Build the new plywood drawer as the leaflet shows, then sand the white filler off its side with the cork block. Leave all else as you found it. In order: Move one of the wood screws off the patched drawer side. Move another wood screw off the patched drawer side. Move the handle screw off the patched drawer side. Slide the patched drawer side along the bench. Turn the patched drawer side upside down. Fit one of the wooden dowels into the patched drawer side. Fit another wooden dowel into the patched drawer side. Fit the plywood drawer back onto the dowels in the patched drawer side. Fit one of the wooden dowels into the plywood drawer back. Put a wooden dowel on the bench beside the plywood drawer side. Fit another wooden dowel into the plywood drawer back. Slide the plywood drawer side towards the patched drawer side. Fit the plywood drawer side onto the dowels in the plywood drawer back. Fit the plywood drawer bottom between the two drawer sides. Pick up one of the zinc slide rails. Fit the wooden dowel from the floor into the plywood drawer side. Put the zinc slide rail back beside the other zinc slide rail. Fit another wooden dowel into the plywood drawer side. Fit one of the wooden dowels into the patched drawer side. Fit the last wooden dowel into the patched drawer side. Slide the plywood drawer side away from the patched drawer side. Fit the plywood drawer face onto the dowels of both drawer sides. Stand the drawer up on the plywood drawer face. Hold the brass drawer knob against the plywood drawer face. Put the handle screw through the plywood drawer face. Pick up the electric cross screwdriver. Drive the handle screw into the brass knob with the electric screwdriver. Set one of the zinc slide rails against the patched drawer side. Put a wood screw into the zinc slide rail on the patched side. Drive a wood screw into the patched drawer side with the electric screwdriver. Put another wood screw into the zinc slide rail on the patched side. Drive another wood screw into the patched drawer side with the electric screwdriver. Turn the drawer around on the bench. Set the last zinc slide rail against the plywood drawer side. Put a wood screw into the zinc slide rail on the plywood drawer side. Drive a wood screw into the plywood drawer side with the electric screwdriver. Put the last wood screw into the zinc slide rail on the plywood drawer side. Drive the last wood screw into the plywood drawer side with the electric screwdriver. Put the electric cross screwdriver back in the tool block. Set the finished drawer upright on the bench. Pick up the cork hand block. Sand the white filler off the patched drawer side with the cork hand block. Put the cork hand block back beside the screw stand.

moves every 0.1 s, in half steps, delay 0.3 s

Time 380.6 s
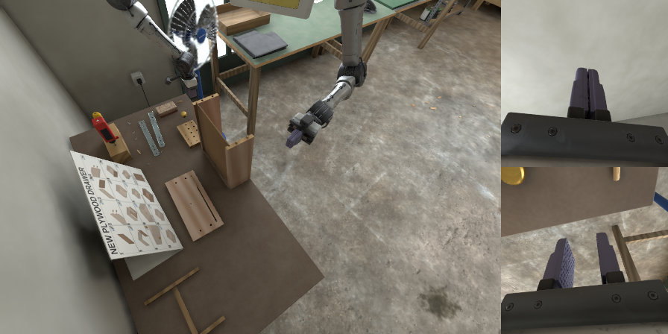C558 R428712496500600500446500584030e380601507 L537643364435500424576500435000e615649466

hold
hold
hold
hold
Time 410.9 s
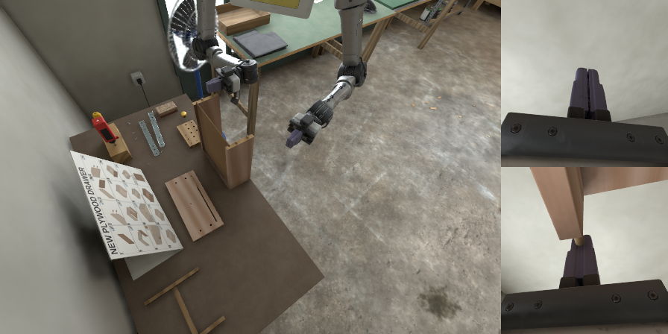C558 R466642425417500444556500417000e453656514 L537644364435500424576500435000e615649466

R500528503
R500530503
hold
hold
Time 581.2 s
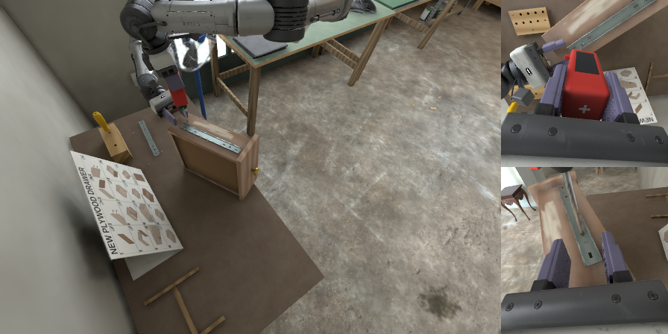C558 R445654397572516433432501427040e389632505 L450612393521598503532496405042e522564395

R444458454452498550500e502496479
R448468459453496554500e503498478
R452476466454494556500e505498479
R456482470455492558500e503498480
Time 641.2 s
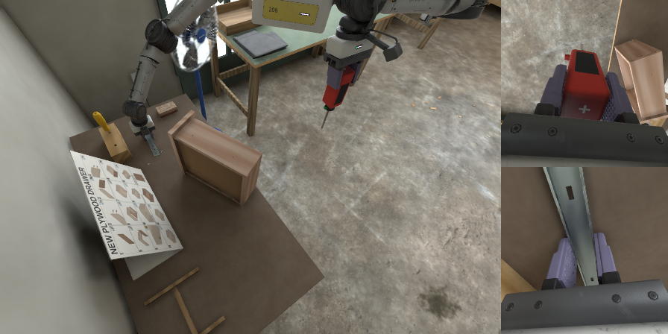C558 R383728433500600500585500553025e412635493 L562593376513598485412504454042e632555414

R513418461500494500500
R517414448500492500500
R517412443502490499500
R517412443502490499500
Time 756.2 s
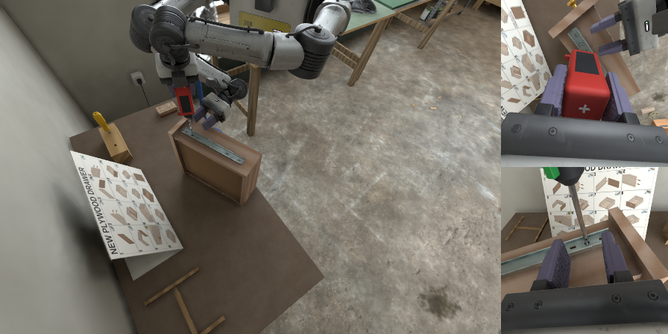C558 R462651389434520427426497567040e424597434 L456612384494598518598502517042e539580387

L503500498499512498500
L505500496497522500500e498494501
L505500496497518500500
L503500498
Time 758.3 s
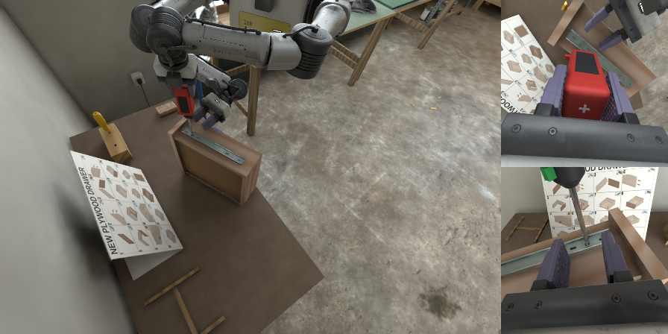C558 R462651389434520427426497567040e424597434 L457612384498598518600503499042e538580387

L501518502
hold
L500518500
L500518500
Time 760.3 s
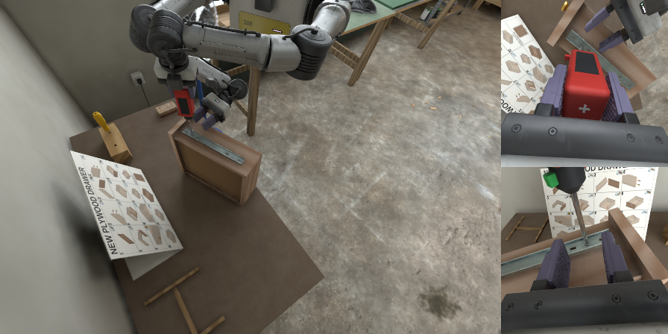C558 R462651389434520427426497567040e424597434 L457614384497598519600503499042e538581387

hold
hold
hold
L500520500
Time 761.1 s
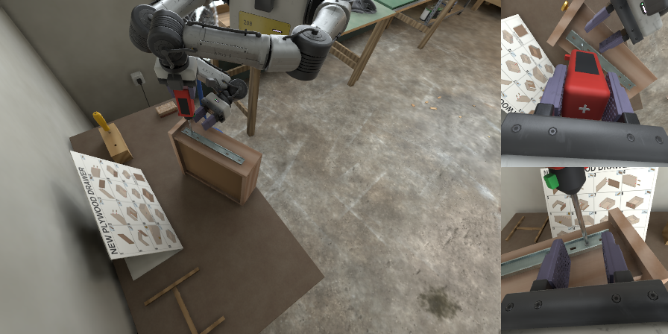C558 R462651389434520427426497567040e424597434 L457614384497598518600503500042e538581387

hold
hold
L501522502
L501524502
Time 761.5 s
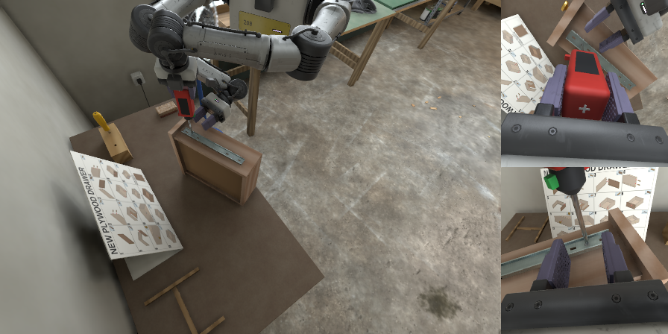C558 R462651389434520427426497567040e424597434 L457614384497598518600503500042e538581387

hold
hold
hold
L501524502
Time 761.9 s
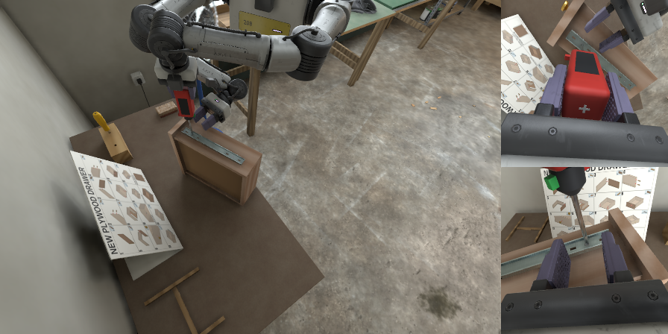C558 R462651389434520427426497567040e424597434 L457614384497598518600503500042e538581387

L501526502
hold
hold
hold
hold
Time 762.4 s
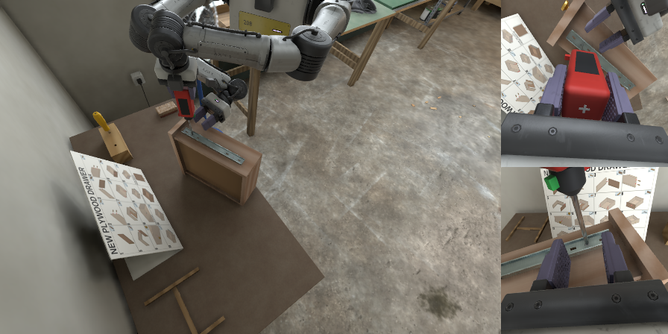C558 R462651389434520427426497567040e424597434 L457614383497598518600503500042e538581387

hold
hold
hold
hold
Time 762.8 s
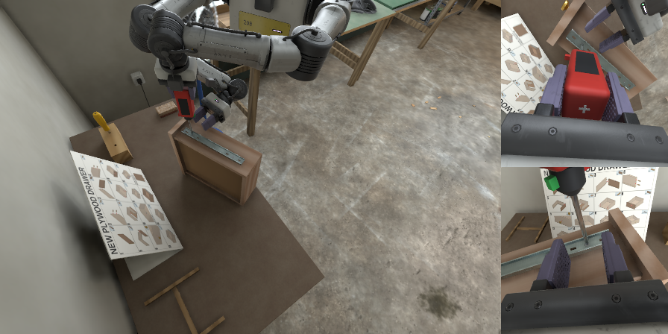C558 R462651389434520427426497567040e424597434 L457614383497598518600503501042e538581387

L501516504
L502506503
L501496502
L500484500
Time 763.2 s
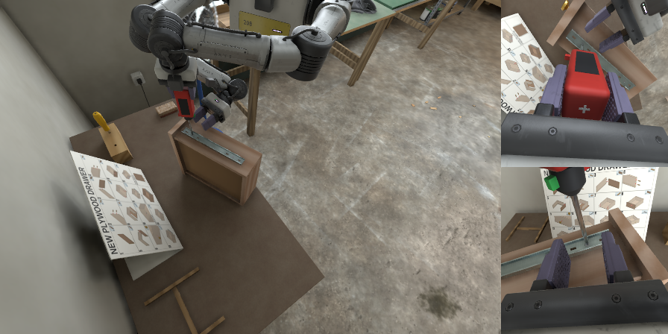C558 R462651389434520427426497567040e424597434 L457614383497598518600503501042e538581387

L500476500
L500474500
L500484500
hold
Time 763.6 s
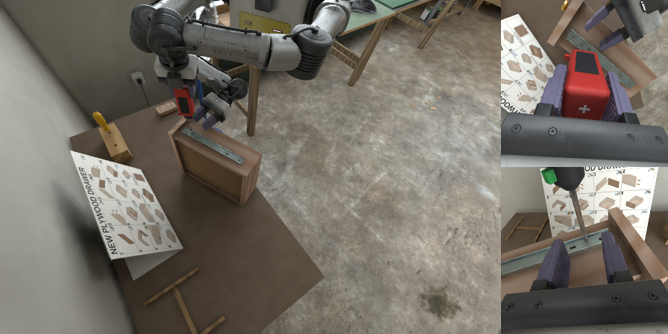C558 R462651389434520427426497567040e424597434 L457612384498598517600503498042e538581387

hold
L502484499
L502470499500504500500
L504466495500524500500e493476508
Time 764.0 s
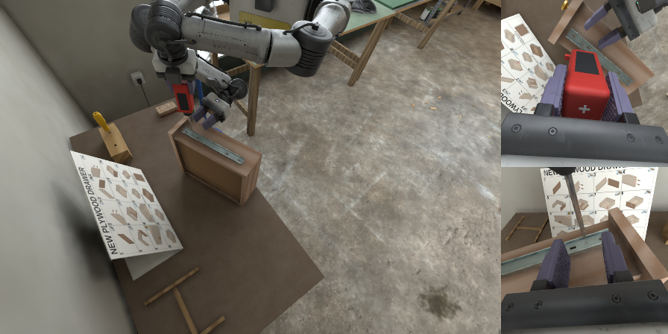C558 R462651389434520427426497567040e424597434 L457610384498598517600502498042e537579388

R500498500 L504472492500546500500e485478511
R500488500 L506482488500566500500e485488511
R502474499500500500535 L508490487499580498500e485480513
R502452496497496502500 L509494486497586500500e488476511
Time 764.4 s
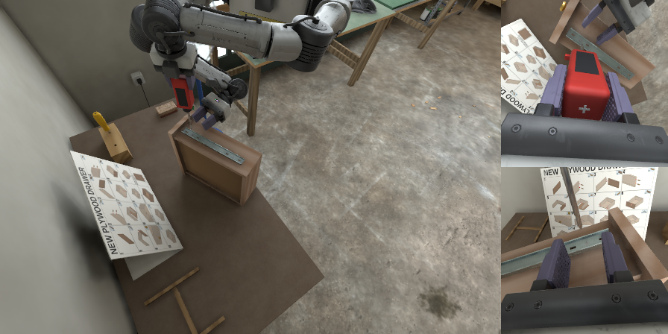C558 R462651389434520427426497567040e424597434 L458604383500598517599503486042e537576388

R505434494492492503500 L510494483497588500500e489468513
R509416488488484507500 L508494484499588498500e491478512
R512406486483476510500 L508494484499588498500e493476510
R512402486478474511500 L507494482498586501500e502478506
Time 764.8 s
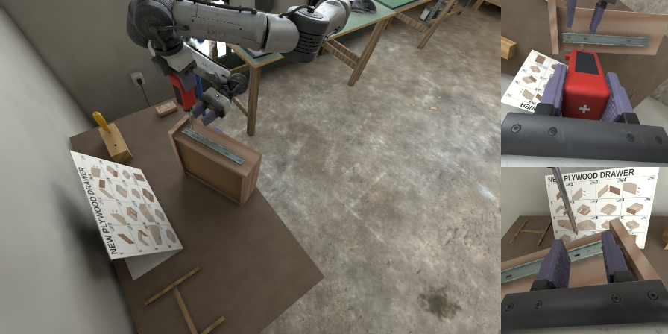C558 R462643389435518426424498565040e424593435 L460603380510599513575502434042e534572391

R512404486478474511500 L507494482498586501500e505482504
R512422489483478510500 L507494482499588498500e506492501
R508444491488484507500 L505494484499586498500e510498497
R504470495492492503500 L505496486500570500500e512494496
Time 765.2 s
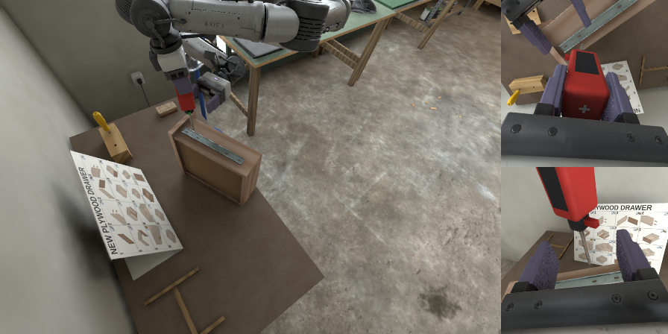C558 R464626387446506416416500554070e422578437 L461602377515599505527501404042e533567393

R502490499 L504496492500550500500e509496496
L502496496500526500500
hold
hold
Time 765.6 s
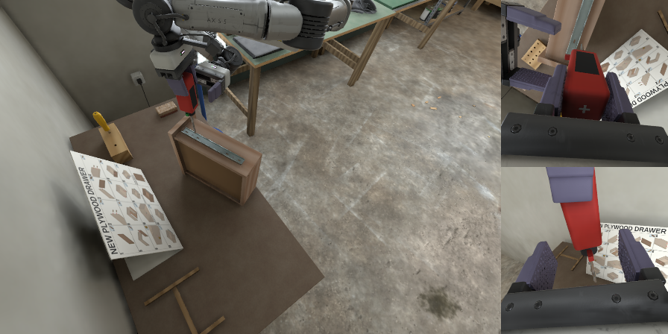C558 R466613385457495410410500543075e421568440 L463601374515599494464500407042e535566392

L499498498500500500500
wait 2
R496500488
R489498475
R485498466 L500498500
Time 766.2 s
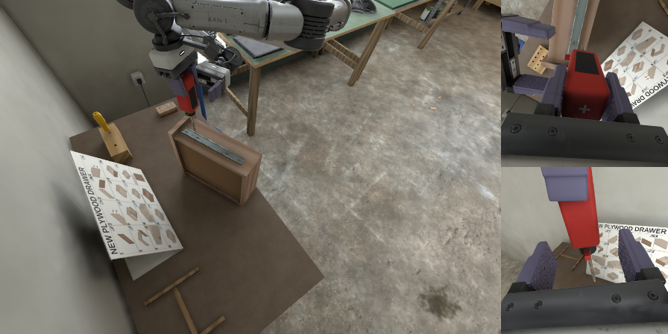C558 R466613385457494410410500543075e421568440 L463601373515599493457500410042e535566392

R482496461
R482498461
R482498461
R483498463500500497500
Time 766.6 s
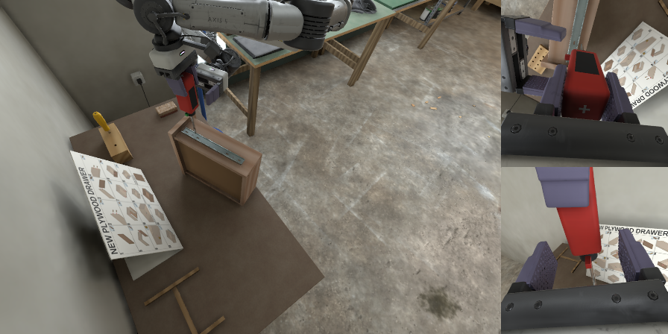C558 R465613380457494410410500543075e420568440 L463601373515599493457500410042e535566392

R484498465
R489498478500500500500
hold
hold
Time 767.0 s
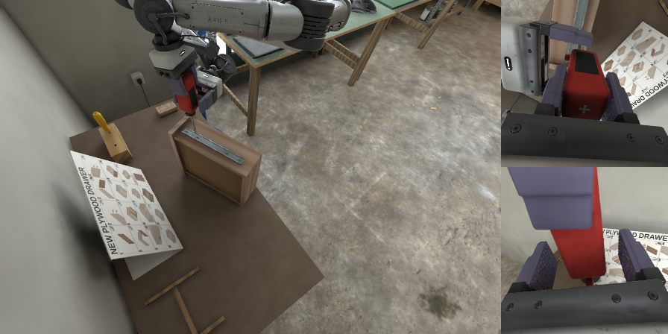C558 R461613372456495410410501544075e419569441 L463601373515599493457500410042e535566392

R500500500500500500460
R500500500500500500460
R500500500500500500460
hold
R500500500500500500460
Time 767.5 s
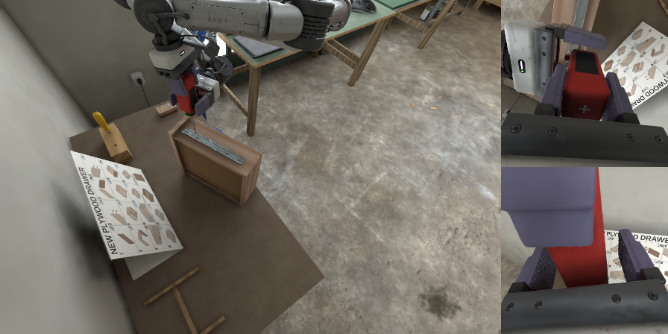C558 R459612369456495410410501544075e419569441 L463601373515599493457500410042e535566392

R500500500500500500460
R500500500500500500460
R500500500500500500460
R499498498500500500490
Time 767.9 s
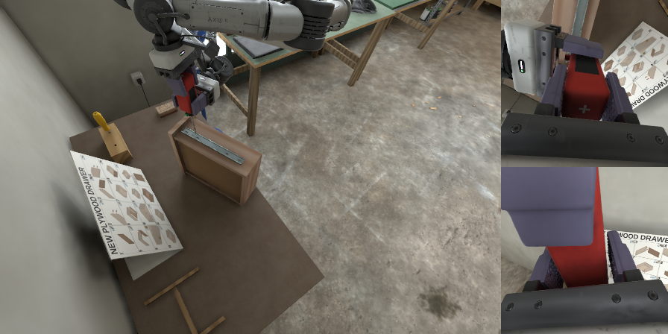C558 R459612369456495410410501544048e419569441 L463601373515599493457500410042e535566392

R499498498500500500490
R500500500500500500490
R500500500
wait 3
L500500500500500500520
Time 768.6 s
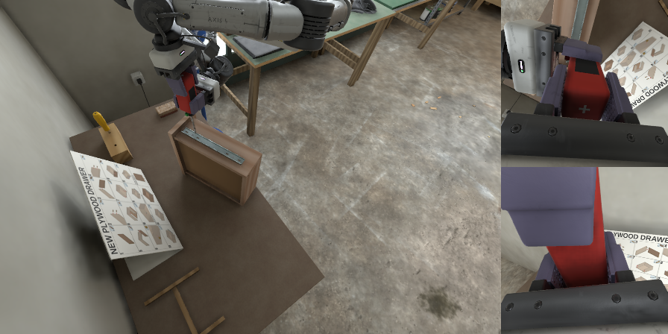C558 R459612369456495410410501544042e419569441 L463601373515599493457500410042e535566392

hold
hold
hold
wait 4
L498486501
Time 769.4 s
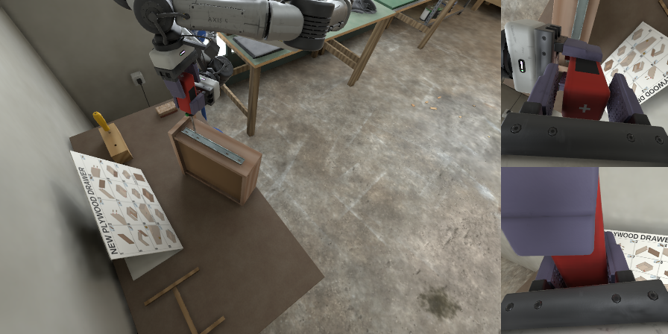C558 R459613369457495410410500543042e419569441 L463601373515599493457500410062e535566392

L492458503
L489436505e483452527
L489430505e482446533
L492446503
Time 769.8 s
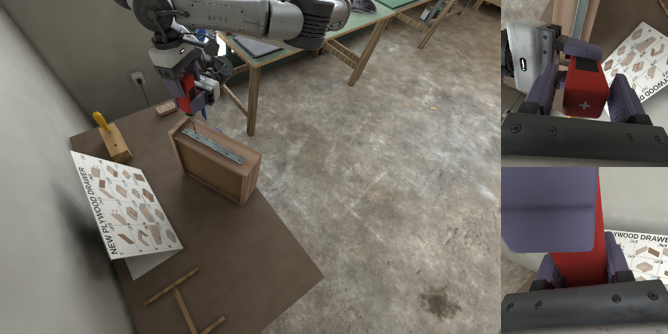C558 R459613369457495410410500543042e419569441 L463600373515599493457500410062e535565392

L496476501
hold
L500500500
hold
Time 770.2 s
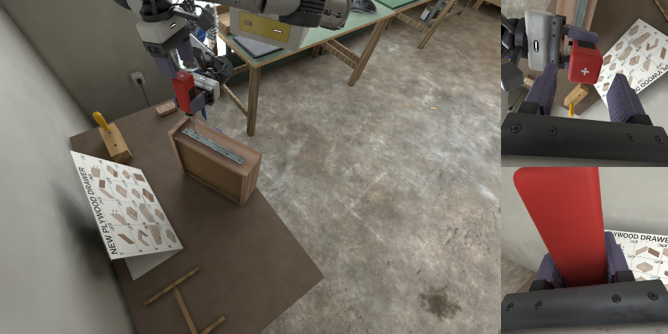C558 R459612369456495410410500544042e419569441 L460586375515599493457500410062e531557398

R488498504e495492506
R467498509e480488517
R441498518e452496536
R416500524e424512556
R401500531e407528573 L500500500
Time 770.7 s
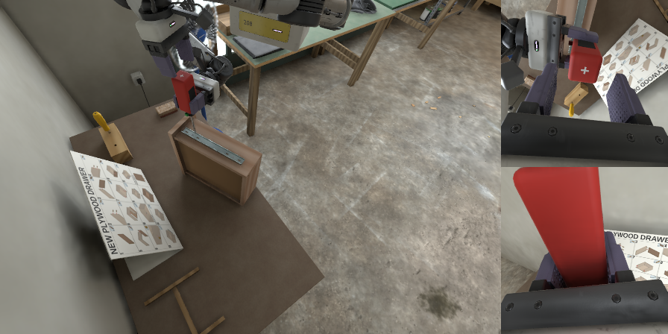C558 R459612370457495410410500544042e418568441 L460586375515599493457500410062e531557398

R395500533e404534585
R398500533e409542592
R398500533e421534595
R398498533e432534597
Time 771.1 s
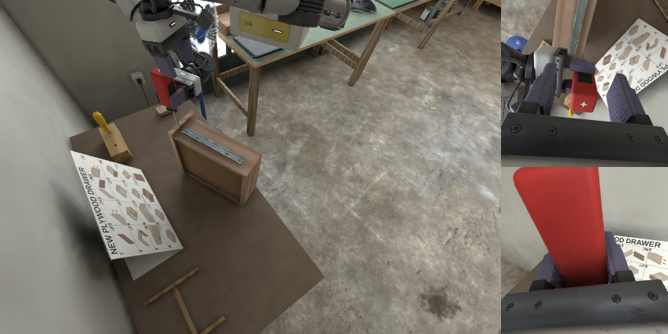C558 R442612375456495410410500544042e404570453 L460586375515599493457500410062e531557398

R396498531500502500500e444526596
R401514531500508500500e460522577
R411538528500514500500e471542556
R420560526500518500500e482558536
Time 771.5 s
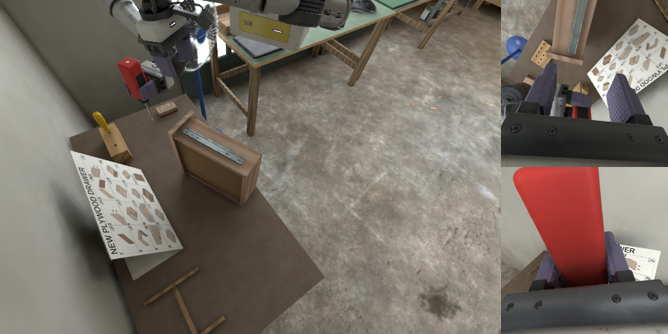C558 R420612382457495410410500544042e386578473 L460586375515599493457500410062e531557398

R425572526500520500500e488552524
R425576526498520501500e494540512
R426576524498520501500
R427578526500520500500
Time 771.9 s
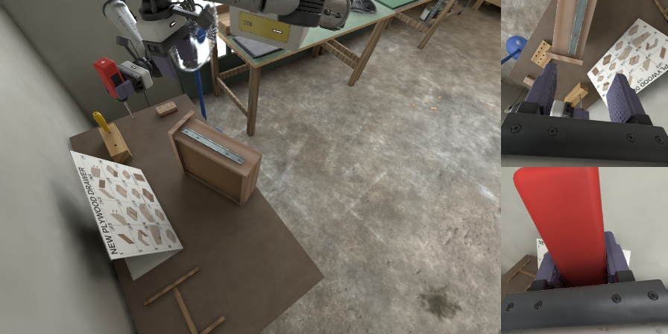C558 R401620388449495414414500551042e379587486 L460586374515599493457500410062e531557398

R427576526502520499500e498546511
R426576524500520500500e499552513
R426576524500520500500
R427576526501520502500
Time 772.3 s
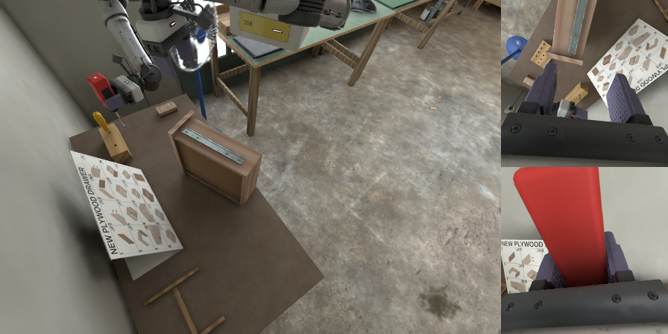C558 R385637393437495423423500563042e378596488 L460586375515599493457500410062e531557398

R429576525501520502500
R431576524500520500500
R435574523500518500500
R450566517502514499500
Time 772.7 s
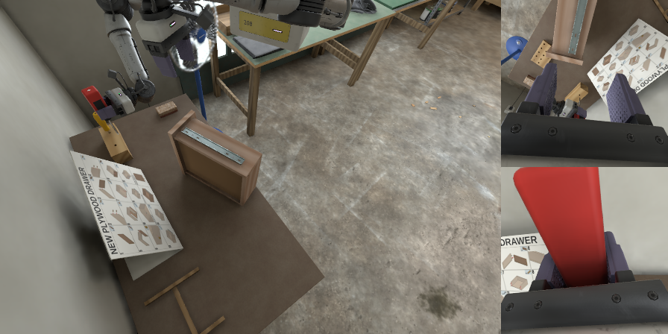C558 R371651398427495432431500573042e379606490 L460586375515599493457500410062e531557398

R473556510e513528481
R490538503
R499516498500502500500
hold
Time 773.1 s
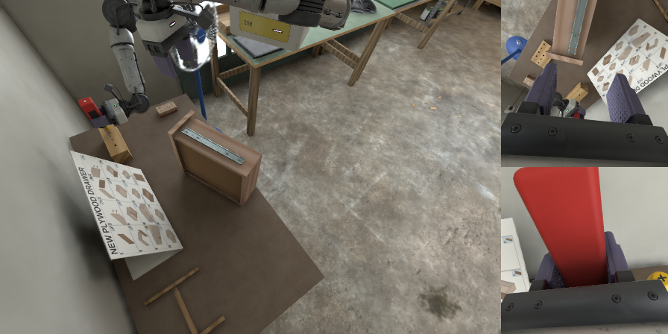C558 R355669403418494443443499582042e381615488 L460586375515599493457500410062e531557398

hold
R500498500
hold
hold
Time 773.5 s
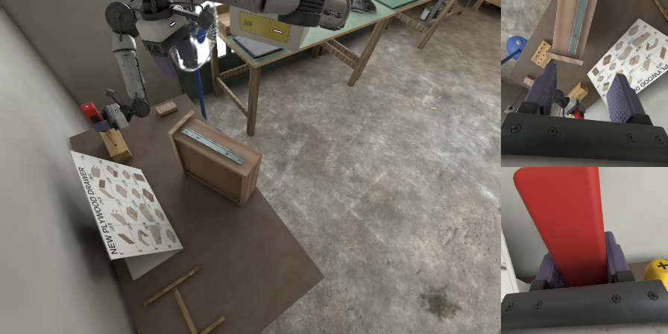C558 R354674404417495444444499583042e383617485 L460586375515599493457500410062e531557398

R499496498
hold
hold
hold
R500508500
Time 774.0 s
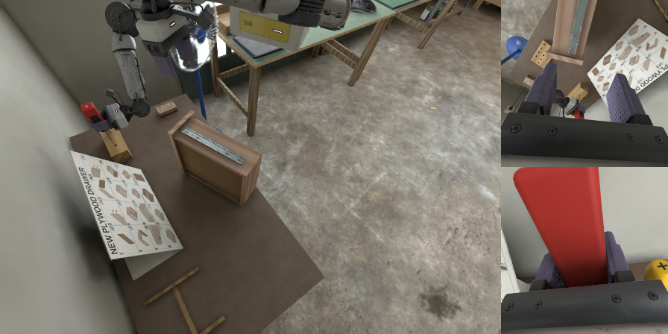C558 R354674404417495444444499583042e383617485 L460586375515599493457500410062e531557398

R500516500
R503520500500498500500
R500520500
R498528501
R500536500
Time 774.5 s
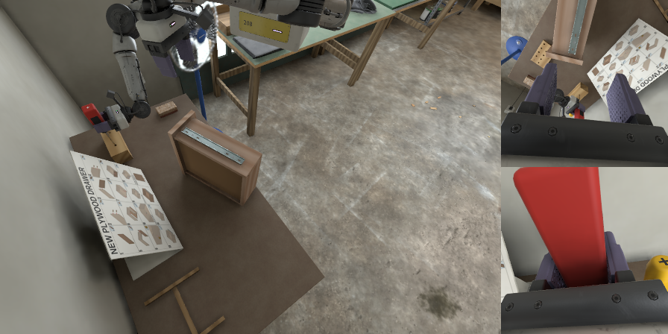C558 R354676404417495444444499583042e383619485 L460586375515599493457500410062e531557398

R501544502500500500500
R498544501
R498540501
R498532501
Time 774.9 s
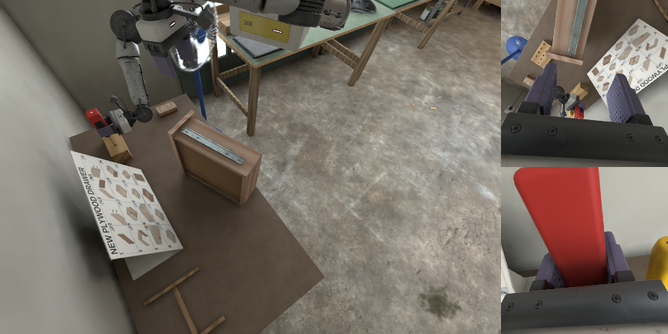C558 R354683404418495444443500582042e385623483 L460586375515599493457500410062e531557398

R500526500
R498518501
R498508501
R498504501
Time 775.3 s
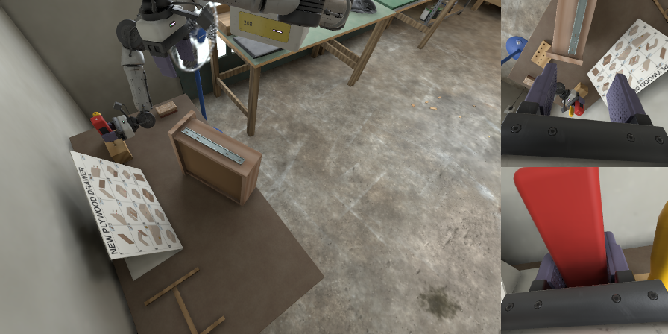C558 R354692404418495443443501582042e389629481 L460586375515599493457500410062e531557398

hold
hold
hold
hold
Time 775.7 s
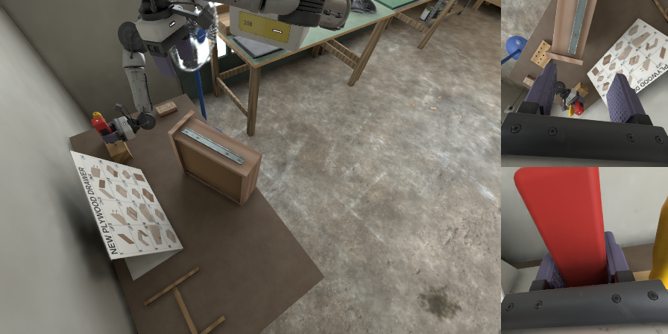C558 R354693404418495443443501582042e390631480 L460586374515599493457500410062e531557398

hold
hold
hold
hold
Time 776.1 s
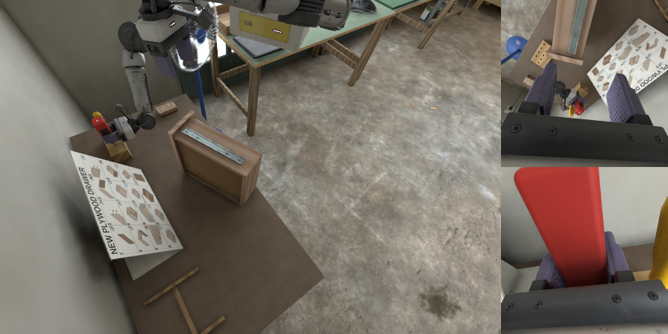C558 R354693404418495444443501582042e390631480 L460586374515599493457500410062e531557398

hold
hold
hold
hold
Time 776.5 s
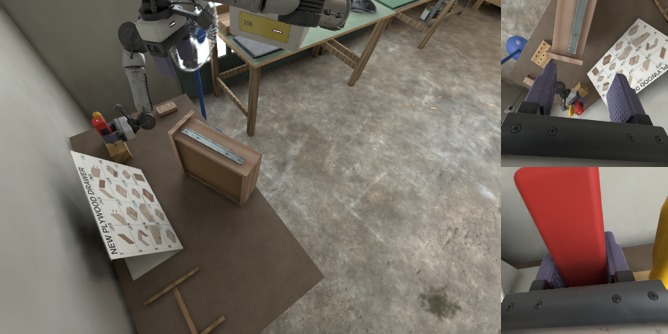C558 R354693404418495444443501582042e390631480 L460586374515599493457500410062e531557398

hold
hold
hold
hold
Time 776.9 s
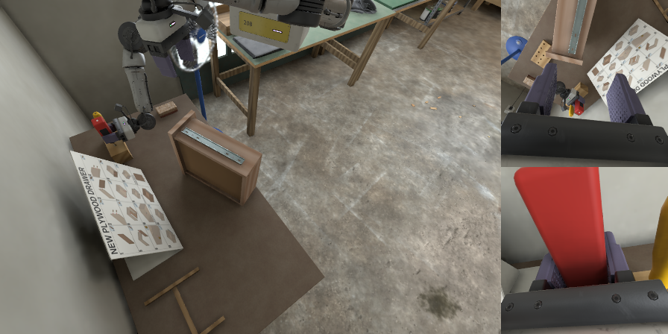C558 R354693404418495444443501582042e390631480 L460586374515599493457500410062e531557398

hold
hold
hold
hold
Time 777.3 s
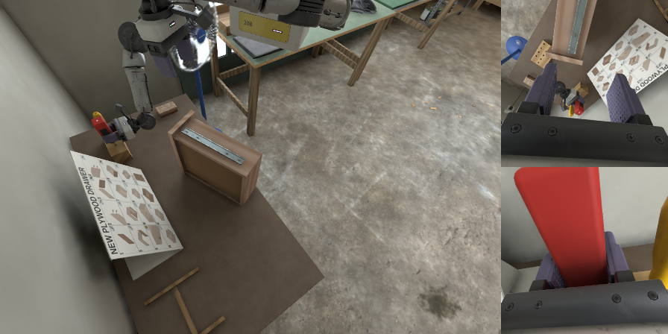C558 R354693404418495444443501582042e390631480 L460586374515599493457500410062e531557398

hold
hold
hold
hold
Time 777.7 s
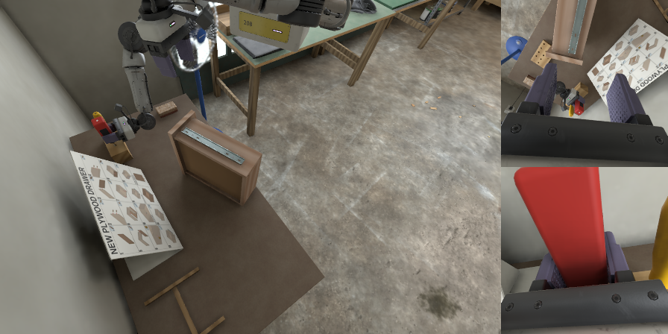C558 R354693404418495444443501582042e390631480 L460586374515599493457500410062e531557398

hold
hold
hold
hold
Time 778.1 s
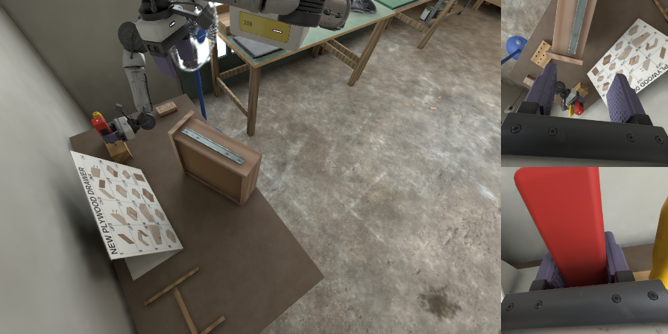C558 R354693404418495444443501582042e390631480 L460586374515599493457500410062e531557398

hold
hold
hold
hold
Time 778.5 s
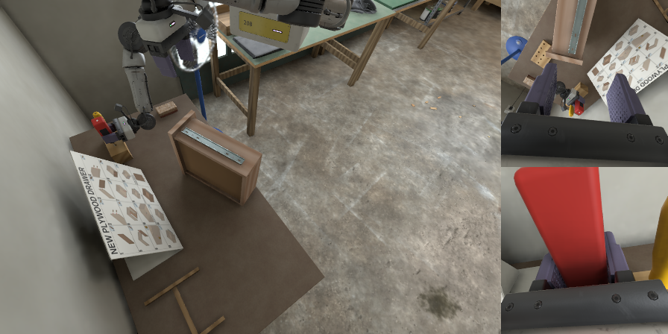C558 R354693404418495444443501582042e390631480 L460586374515599493457500410062e531557398

hold
hold
hold
hold
